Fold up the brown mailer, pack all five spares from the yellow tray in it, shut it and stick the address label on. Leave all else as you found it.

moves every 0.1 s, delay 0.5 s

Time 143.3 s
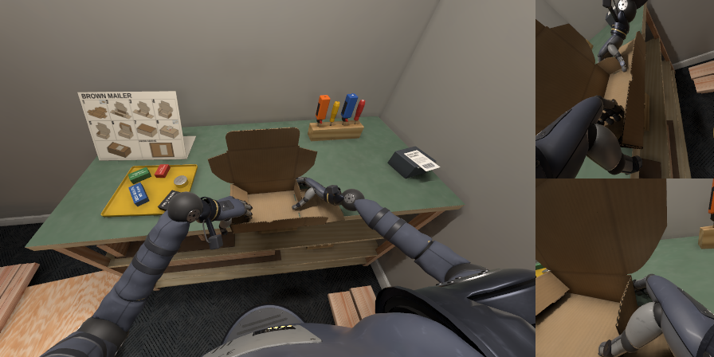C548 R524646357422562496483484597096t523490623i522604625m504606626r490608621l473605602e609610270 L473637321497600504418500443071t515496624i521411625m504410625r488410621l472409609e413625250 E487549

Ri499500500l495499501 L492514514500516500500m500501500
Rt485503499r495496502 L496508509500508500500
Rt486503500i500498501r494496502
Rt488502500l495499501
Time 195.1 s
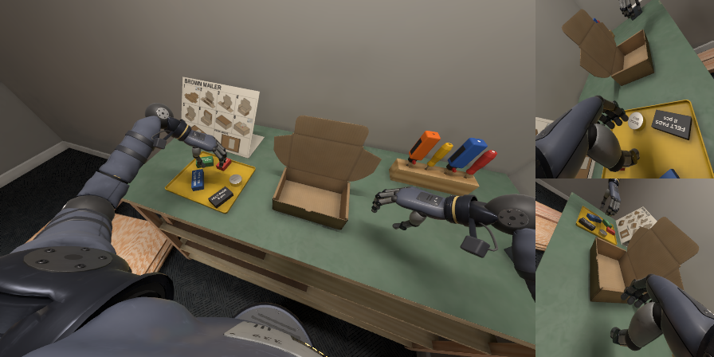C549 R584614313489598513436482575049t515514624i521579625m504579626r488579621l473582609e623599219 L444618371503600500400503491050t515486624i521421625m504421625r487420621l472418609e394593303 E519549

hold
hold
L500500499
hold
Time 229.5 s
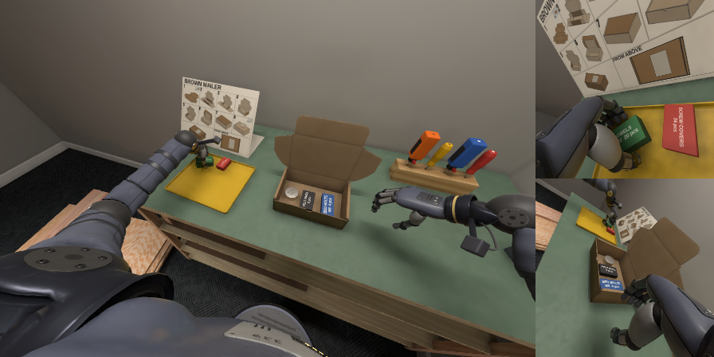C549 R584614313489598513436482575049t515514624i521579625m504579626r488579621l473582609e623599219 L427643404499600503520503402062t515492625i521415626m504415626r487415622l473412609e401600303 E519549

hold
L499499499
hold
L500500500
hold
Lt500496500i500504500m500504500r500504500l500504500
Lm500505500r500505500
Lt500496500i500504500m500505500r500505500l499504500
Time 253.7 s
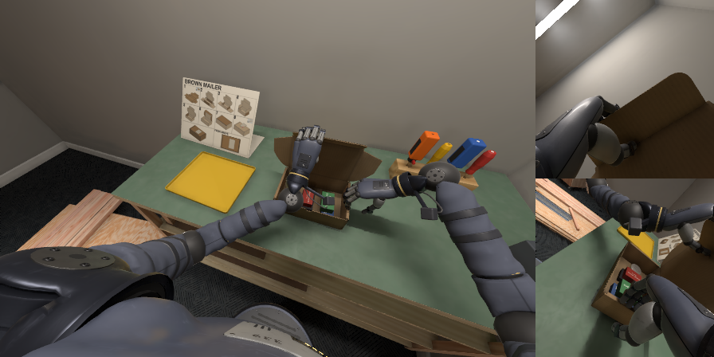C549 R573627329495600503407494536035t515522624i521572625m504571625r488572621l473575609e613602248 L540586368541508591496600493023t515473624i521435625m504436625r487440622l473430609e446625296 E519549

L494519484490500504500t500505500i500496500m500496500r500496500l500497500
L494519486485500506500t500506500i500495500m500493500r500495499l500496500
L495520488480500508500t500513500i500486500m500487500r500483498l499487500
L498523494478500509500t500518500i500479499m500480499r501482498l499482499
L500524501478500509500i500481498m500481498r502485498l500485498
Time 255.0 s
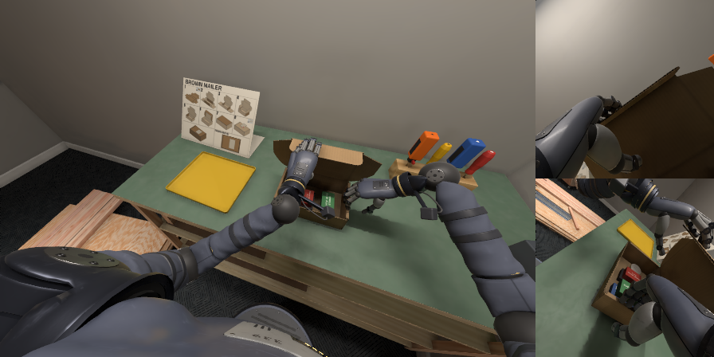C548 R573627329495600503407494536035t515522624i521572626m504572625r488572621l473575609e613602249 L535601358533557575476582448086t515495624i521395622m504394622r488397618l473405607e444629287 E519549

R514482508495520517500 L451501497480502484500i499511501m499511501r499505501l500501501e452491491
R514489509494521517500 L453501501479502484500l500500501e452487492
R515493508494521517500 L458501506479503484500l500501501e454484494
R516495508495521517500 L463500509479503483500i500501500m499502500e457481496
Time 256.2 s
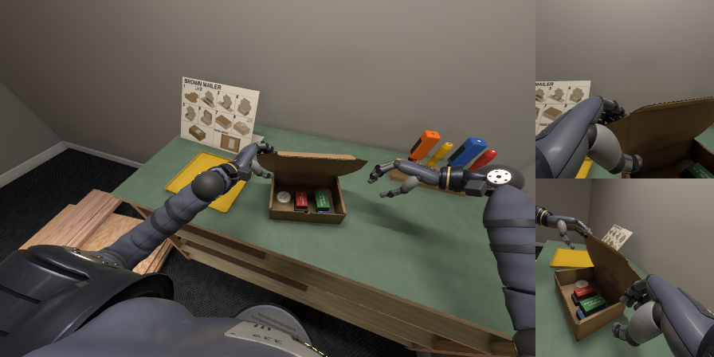C549 R584606335447585506458468585035t515522624i521572626m504572626r488572621l473575609e615603240 L500600355572563530498544410066t515495624i521415626m504414626r487410621l473409608e402616282 E519549

R513501506495521516500 L496506527491500492500
R512501505495521516500
R512501504495521517500
R512501505495521517500
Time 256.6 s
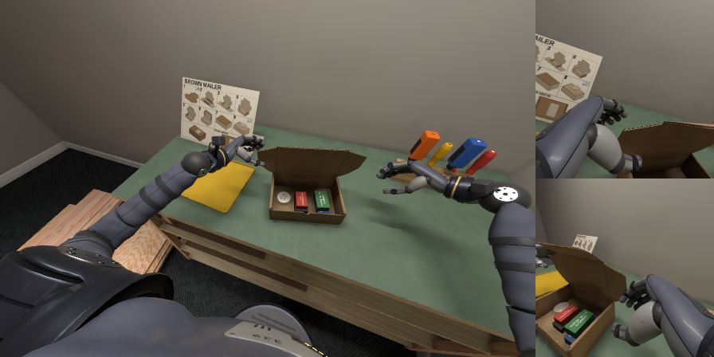C549 R590606338431570519495469595035t515522624i521572626m504572626r488572621l473575609e614607233 L493603371587548510502516401069t515495624i521412626m504410625r487410621l473409609e395606289 E519549

R512502506495521517500
R510502506495518515500 Lt500499501
R505501503497510509500
hold
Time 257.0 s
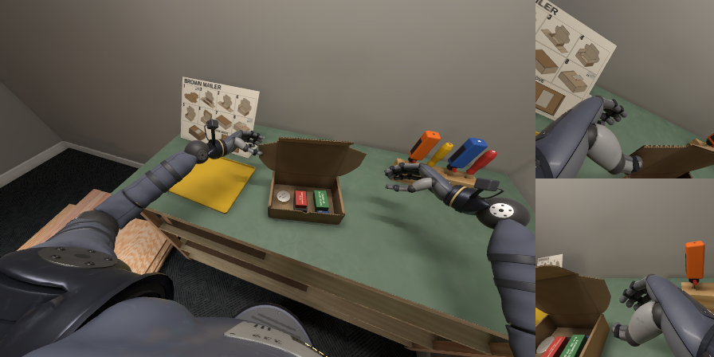C549 R595605341425554537532480593035t515522624i521572626m504572626r488572621l473575609e612611226 L492605383593537501502500400071t515496624i521411625m504410625r487410621l473409609e396601297 E519549

Lt500498500
Lt500498500
hold
hold
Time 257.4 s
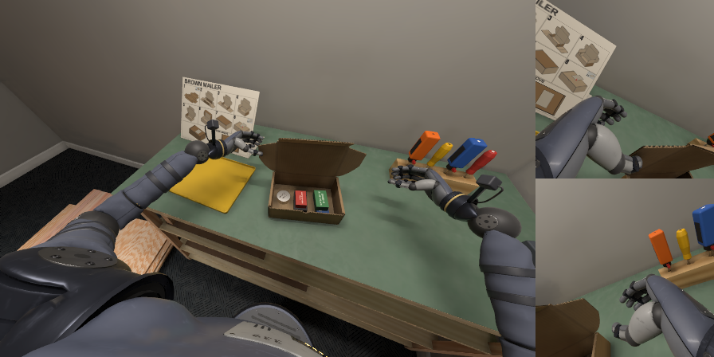C549 R601605344427539556561498580035t515522624i521572626m504572626r488572621l473575609e609614222 L492605382593537502502500400071t515497624i521411625m504410625r487410621l473409609e396601297 E519549

L500499500
R499500500
Lt500498499
L500500500
hold
L500500499
L492498495501499502500
L482494488504497506500
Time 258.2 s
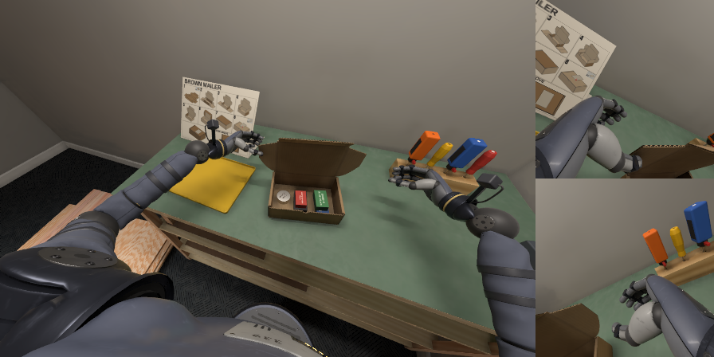C549 R601605345428537558563500578035t515522624i521572626m504572626r488572621l473575609e609615222 L492605382593537502502500400070t515496625i521411625m504410625r487410621l473409609e396601297 E519549

L488489486508495511500t500501501e493504486
L503485488511492516500e514522493
L514482492513490518500e527527501
L517481495514489519500e529521508
L519481493516490518500e530517511
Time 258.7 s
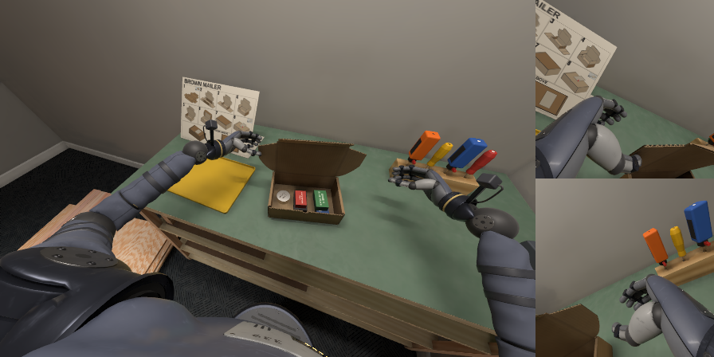C549 R601605345428537558563500578035t515522624i521572626m504572626r488572621l473575609e608615222 L489605381592540504503502400069t515494624i521411625m504410625r487410621l473409609e394600296 E519549

L520481490518491517500e530516510
L522480486519492515500e531516508
L524480482521493514500e531516504
R493499513500497501500 L527483479522494513500e531516500
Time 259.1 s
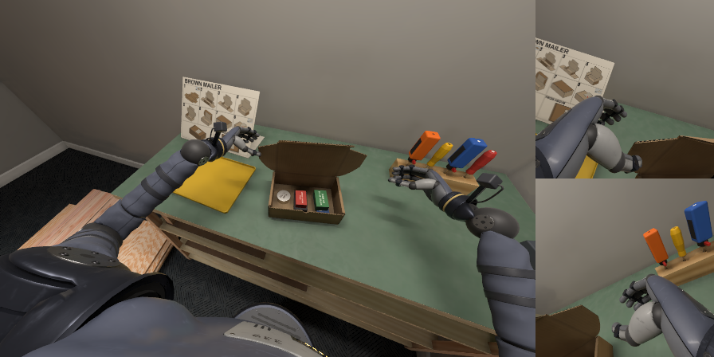C549 R601605345428537558563500578035t515522624i521572626m504572626r488572621l473575609e609615222 L490599377578558523513520403070t515496625i521411625m504411625r487410621l473409609e398606292 E519549

R483497530501492502500 L529485478523495512500e530516498
R473496537502491502500 L529489479523496511500e530516494
R466497534501494501500 L530493480522496511500e529515492
R464497523 L533496478522495512500e529513492
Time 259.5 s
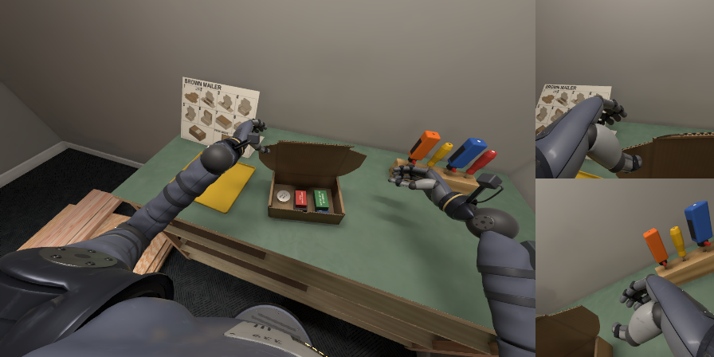C549 R601605345428537558563500578035t515522624i521572626m504572626r488572621l473575609e609615222 L498591373558565549517549415070t515496625i521411625m504411625r487410621l473409609e411613297 E519549

R468498512501503500500 L536499476523495513500e528511492
R471499505501506500500 L539501476523495513500e528509494
R471500504500508500500 L540502478522495512500e528506497
R479500503500507500500 L529501485515497509500
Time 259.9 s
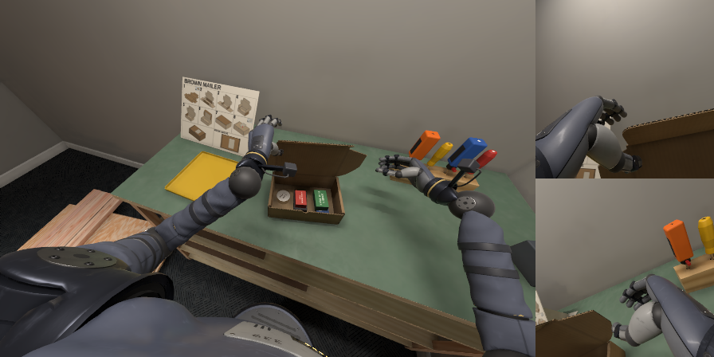C549 R592604356421535551554500584035t515522624i521572626m504572626r488572621l473575609e607614234 L510584364543553573511577438070t515496625i521411625m504411625r487410621l473409609e424620295 E519549

L511501494506499504500
L501500499
hold
R500500500
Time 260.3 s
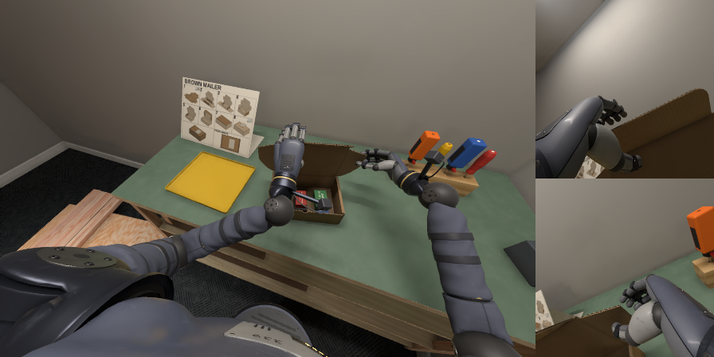C549 R578603362424534555558500581035t515522624i521572626m504572626r488572621l473575609e600617241 L525583355528532591498595467070t515496625i521411625m504411625r487410621l473409609e437625293 E519549

hold
hold
L499499501
L499499500
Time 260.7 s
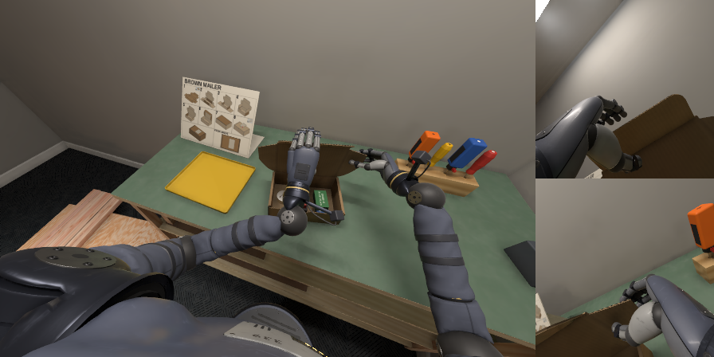C549 R574603363426534558562500578035t515522624i521572626m504572626r488572621l473575609e595621241 L531583352524524594494597476070t515496625i521411625m504411625r487410621l473409609e442626292 E519549

hold
hold
Rt500502500i500497500m500498500r500499500l500499500 L500501502501500500500
Rt500505500i500494500m500494500r500495500l500496500 L500503505
Rt500505500i500493500l500496500 L501503506
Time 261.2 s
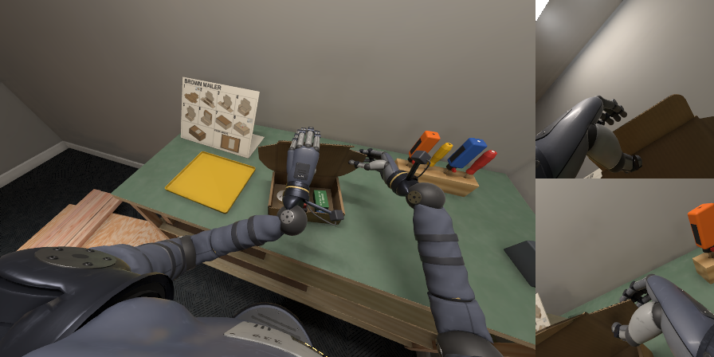C549 R574603363426534558562500579035t515522624i521572626m504572626r488572621l473575609e595621241 L531583353525525594494597476070t515496625i521411625m504411625r487410621l473409609e442626292 E519549

Rt500505500i500493500m500494500r500495500l500495500 L501503506
Rt500505500i500493500m500494500r500495500l500495500 L501502505501501499500
Rt500504500i500493500m500494500r500495500l500495500 L501504504
Rt500504500i500493500m500494500r500495500l500498500 L500512501
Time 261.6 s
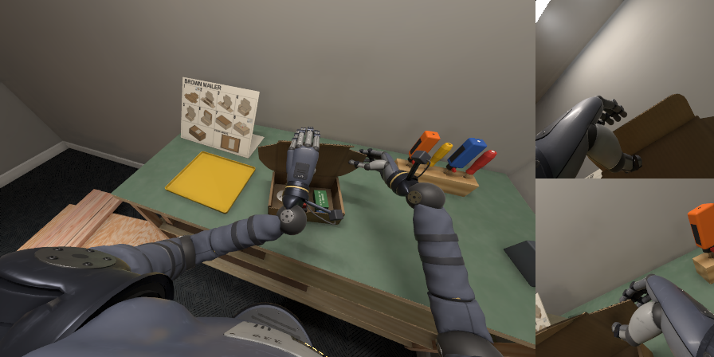C549 R574603363426534558562500579033t515523624i521570626m504571626r488572621l473574609e595621242 L531583353525524594494597477070t515496625i521411625m504411625r487410621l473409609e442626292 E519549

Rt500499500i500493500m500494500r500495500l500501500 L500520498
Ri500493500m500494500r500495500 L500524495499500500500
Ri500494499m500494499r500495500 L499523493497500501500
Rt500502500i500497499r500499500 L498522491490500503500l499500500
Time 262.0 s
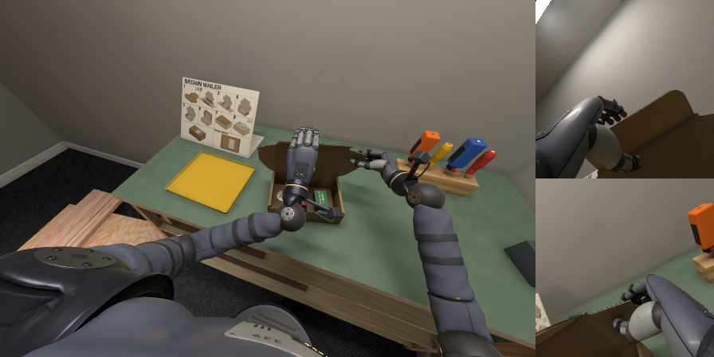C549 R574603363426534558562500579018t515529625i521561626m504563626r488565621l473568609e595621241 L531585356525523594494597478070t515496625i521411625m504411625r487410621l473409609e441626293 E519549

Rt500509498i499495498m500499499r500499500l500499500 L498520490484500504500l499501500e500506489
Rt501516496i499493498m500498499r500498499 L499518495481500505500e504504493
Rt501517495i499493497m500498499 L500518502480500505500e507502497
Rt502516495i499494497r500497499 L500518509479500505500i500504501m500504500
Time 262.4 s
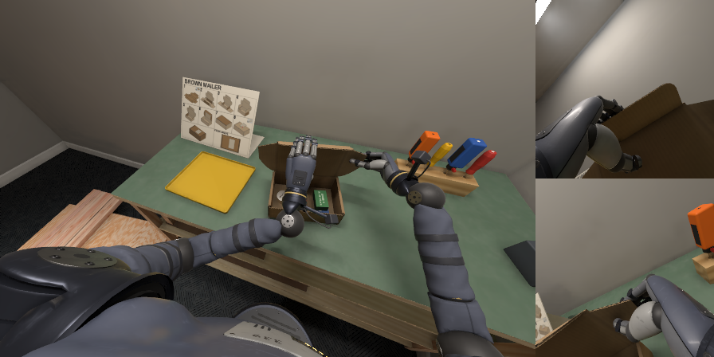C549 R574603363426534558562500579011t515529625i521553626m504555626r487559622l473568609e595621242 L531593354525523594494597477070t515496625i521411625m504411625r487410621l473408608e440627291 E519549

Rt502516495i500494497m500497498l500499500 L501516513480500506500m500506500
Ri500491497m501495498r501497499 L501511510487500504500i500504500m500510500
Ri499490496l500498500 Li500502500m500510501
Rt502507498i498493497m500497499 Lm500507500
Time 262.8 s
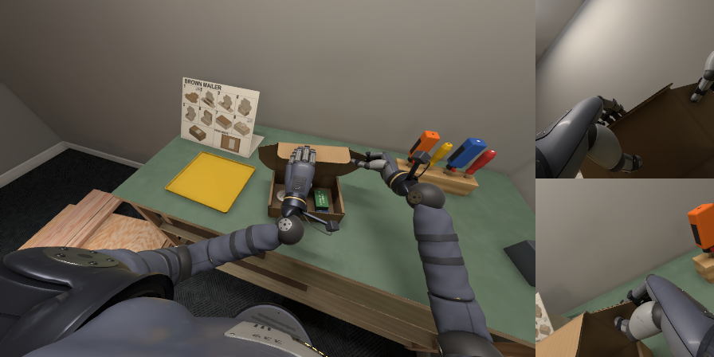C549 R574603363426534558562500579003t514532624i521548625m504552625r487558622l473568609e595621242 L530601351523545586488589457073t515496625i521408625m504407625r487409621l473412609e440629287 E519549

Rr500499500
Rt502508498l500499500 Li500499500
Rl500499500 L500499501500501500500
L496490500505508498500i500498500
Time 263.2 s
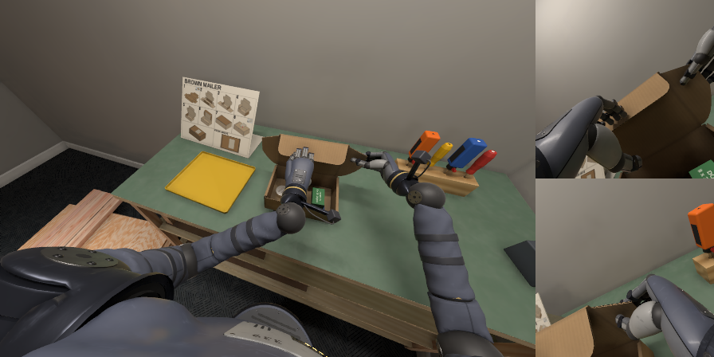C549 R574603363426534558562500579000t515536623i522548625m504552625r488556621l472567609e595620242 L530606353520563575483577439070t515496625i521411626m504410625r487410621l473412610e443628288 E519549

L493480499510514496500m501501501
L494471500510511496500m501499501
Rt502511496i500493497l500499500 L500467503507506497500m501498501e493490517
R500501500t502512496i500492497m501496498r500499499 L511467509499506499500e508486528
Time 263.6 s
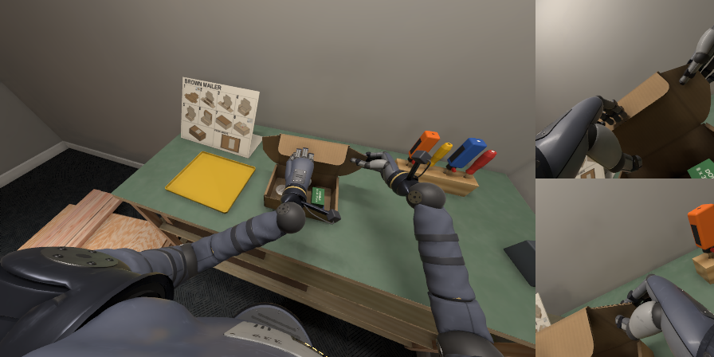C549 R574603363426534558562500579000t514535624i520548625m504552625r488556621l472565609e595620242 L530606353520564574483577439068t515496625i521412626m504413625r487410621l473412610e444629288 E519549

Rt502509497i500493497m501497498r500499500 L520470515491508501500m500498500e518480536
Rl500499500 L523475516483509503500e524474540
L520477514478509504500e527469541
Rm500498499l500499500 L510470510476504508500m499499500e532463542
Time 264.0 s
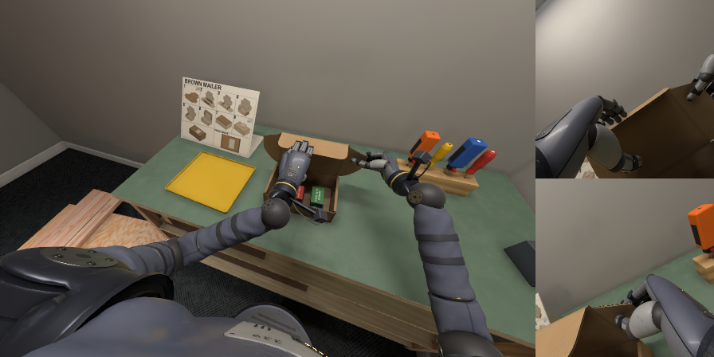C549 R575603363426534558562500579000t514535624i520548625m504552625r488556621l472565609e595620242 L529596353534553578479585452069t515496625i521411626m505414626r487410621l473412610e435626290 E519549

L500463508475499512500e539457540
Rt501510497m500497499r500498499l500499500 L495466507476496514500e535449537
Rt501509498 L494475511478494516500e524442535
Rl500499500 L495484523480491516500e516439530
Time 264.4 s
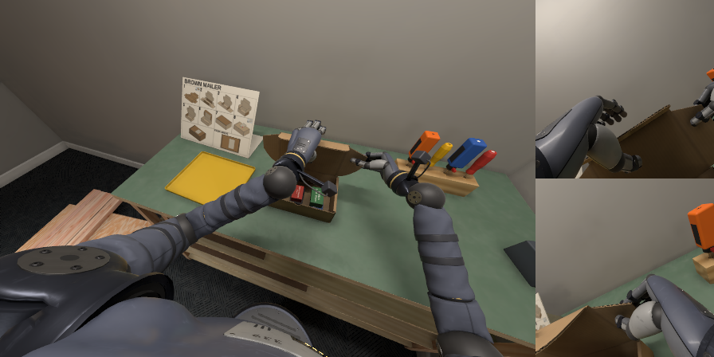C549 R574603363426534558562500579000t515535624i521548625m505551624r488556621l472563609e595621241 L537585359541566563471575441070t515496625i521410626m505412626r487410621l473412610e441618305 E519549

Rl500499500 L497491532483489515500e513444522
L498496523490492509500e508465512
Rt502509497m500498499l500499500 L499499508
Rt502511496l500499500 L500500500500499500500
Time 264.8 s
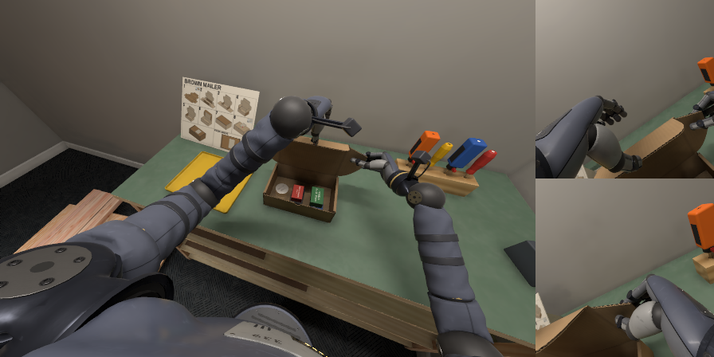C549 R574603363426534558562500579000t515535624i521548625m504552624r488555621l472562609e595621241 L537572362526590536462543418070t515496625i521410626m504411626r487410621l473412610e456599322 E519549

Rt502512496i499492497m500497498
Rt501510497i499493497l500499500
Rt502512496i499491496l500498500
Rt501510497i499493497m500497499
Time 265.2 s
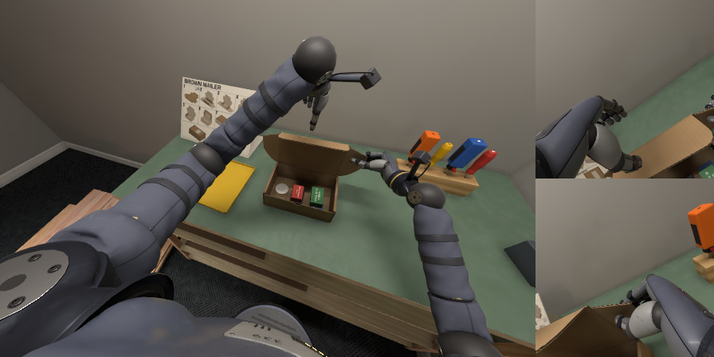C549 R574603363426534558562500579000t515535624i521548625m504551624r488555621l472561609e595620241 L535569371506598518467519407070t515496625i521410626m504411626r487410621l473412610e461577331 E519549

Rt501509497i499494497m500498499
Rt502510497i498493497m500497499l501498499 L500501500
Rt502512496i498492496
Rt502514495i498491496
Rm500497498l500499500
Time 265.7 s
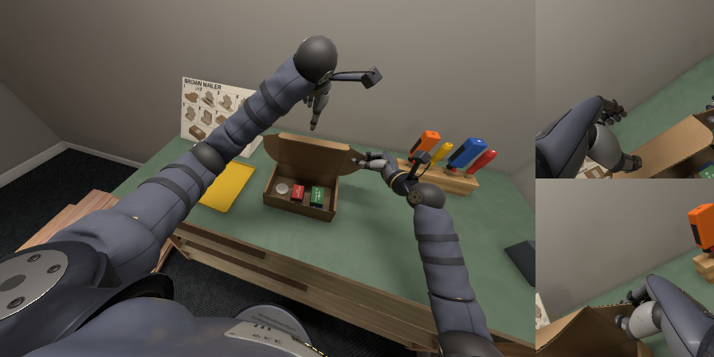C549 R574603363426534558562500579000t515535624i522547625m504551624r488555621l472560610e595620241 L535568371506598518468519407070t515496625i521410626m504411626r487410621l473412610e462577332 E519549

Rl500500501
Rt502513496l500499500 L488501502498499494500t500493500i500507500m500508500r500509500l499505500
L466503505496496484500t500490500i500511500m500512500r500512500l499509500
L450505509495494477500t500490500i500510500m500512500r500512500
L448508511494493475500t500490500i500511500m500506500r500505500l500504498
